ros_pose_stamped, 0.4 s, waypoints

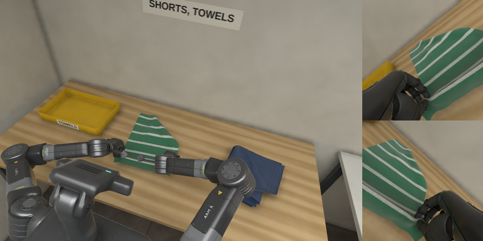R 510 -17 81, 7 1 -100, 99 13 7, 0, tips 16 47 121, 26 59 125, 4 59 125, -13 54 122, -27 55 109. L 479 224 81, 6 1 -100, -99 -12 -7, 0, tips 16 -46 121, 25 -60 125, 4 -58 125, -12 -53 122, -27 -56 109. Base. Camera -97 -243 1010, 70 21 -69, 35 -93 8
right_pose: {position: {x: 0.5097, y: -0.0167, z: 0.0810}, orientation: {x: 0.660, y: 0.750, z: 0.024, w: 0.024}}
right_gripper: {position: 0.0000}
right_thumb: {thumb_x: 0.0163, thumb_y: 0.0472, thumb_z: 0.1208}
right_index: {index_x: 0.0260, index_y: 0.0586, index_z: 0.1252}
right_middle: {middle_x: 0.0042, middle_y: 0.0586, middle_z: 0.1249}
right_ring: {ring_x: -0.0128, ring_y: 0.0536, ring_z: 0.1219}
right_little: {little_x: -0.0272, little_y: 0.0554, little_z: 0.1095}
left_pose: {position: {x: 0.4786, y: 0.2240, z: 0.0813}, orientation: {x: -0.748, y: 0.663, z: -0.020, w: 0.026}}
left_gripper: {position: 0.0000}
left_thumb: {thumb_x: 0.0164, thumb_y: -0.0463, thumb_z: 0.1208}
left_index: {index_x: 0.0250, index_y: -0.0597, index_z: 0.1251}
left_middle: {middle_x: 0.0037, middle_y: -0.0579, middle_z: 0.1246}
left_ring: {ring_x: -0.0124, ring_y: -0.0533, ring_z: 0.1218}
left_little: {little_x: -0.0275, little_y: -0.0558, little_z: 0.1094}
base: {forward: 0.0000, left: 0.0000, turn_left: 0.000}

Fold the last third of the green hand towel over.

right_pose: {position: {x: 0.4993, y: -0.0205, z: 0.1290}, orientation: {x: 0.665, y: 0.746, z: 0.033, w: 0.031}}
right_thumb: {thumb_x: 0.0204, thumb_y: 0.0745, thumb_z: 0.1043}
right_index: {index_x: 0.0200, index_y: 0.0383, index_z: 0.1162}
right_middle: {middle_x: 0.0045, middle_y: 0.0479, middle_z: 0.1201}
right_ring: {ring_x: -0.0127, ring_y: 0.0539, ring_z: 0.1219}
right_little: {little_x: -0.0272, little_y: 0.0553, little_z: 0.1095}
left_pose: {position: {x: 0.4706, y: 0.2208, z: 0.1291}, orientation: {x: -0.744, y: 0.666, z: -0.029, w: 0.036}}
left_thumb: {thumb_x: 0.0202, thumb_y: -0.0733, thumb_z: 0.1049}
left_index: {index_x: 0.0201, index_y: -0.0388, index_z: 0.1159}
left_middle: {middle_x: 0.0044, middle_y: -0.0480, middle_z: 0.1203}
left_ring: {ring_x: -0.0124, ring_y: -0.0539, ring_z: 0.1217}
left_little: {little_x: -0.0274, little_y: -0.0557, little_z: 0.1094}
base: {forward: 0.0001, left: 0.0002, turn_left: 0.000}
